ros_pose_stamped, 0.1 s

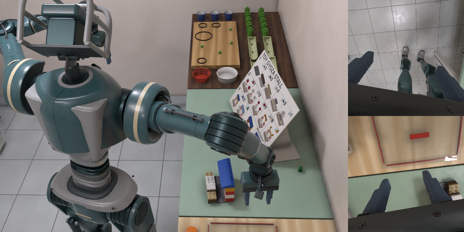R 99 -543 157, 0 -1 -100, -41 91 -1, 58. L 429 214 353, 0 0 -100, 0 -100 0, 110. Base. Camera -753 -669 1257, 69 32 -65, 38 -92 -6
right_pose: {position: {x: 0.0995, y: -0.5430, z: 0.1566}, orientation: {x: 0.208, y: -0.978, z: 0.004, w: 0.002}}
right_gripper: {position: 0.0578}
left_pose: {position: {x: 0.4288, y: 0.2136, z: 0.3529}, orientation: {x: 1.000, y: 0.000, z: 0.000, w: 0.001}}
left_gripper: {position: 0.1100}
base: {forward: 0.0000, left: 0.0000, turn_left: 0.000}

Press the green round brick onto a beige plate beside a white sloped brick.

right_pose: {position: {x: 0.0990, y: -0.5434, z: 0.1563}, orientation: {x: 0.208, y: -0.978, z: 0.003, w: 0.002}}
left_pose: {position: {x: 0.4286, y: 0.2133, z: 0.3532}, orientation: {x: 1.000, y: 0.000, z: 0.000, w: 0.001}}
